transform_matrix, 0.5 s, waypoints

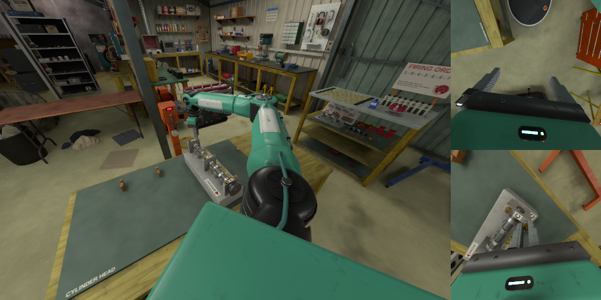R 550 -686 196, 0 0 -100, 31 -95 0, 11. L 377 296 575, -1 0 -100, -57 82 1, 110. Base. Head -66 38. Camera 90 -80 667, 32 -71 -62, -91 -41 0
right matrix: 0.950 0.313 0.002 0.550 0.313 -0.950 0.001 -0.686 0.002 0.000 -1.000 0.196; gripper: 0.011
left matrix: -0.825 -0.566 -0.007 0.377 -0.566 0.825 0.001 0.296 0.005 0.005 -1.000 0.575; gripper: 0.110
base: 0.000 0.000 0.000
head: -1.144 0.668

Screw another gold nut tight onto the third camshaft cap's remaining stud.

right matrix: 0.950 0.313 0.002 0.548 0.313 -0.950 0.001 -0.687 0.002 0.000 -1.000 0.184; gripper: 0.000
left matrix: -0.825 -0.566 -0.007 0.378 -0.566 0.825 0.002 0.296 0.004 0.006 -1.000 0.575
head: -1.142 0.668
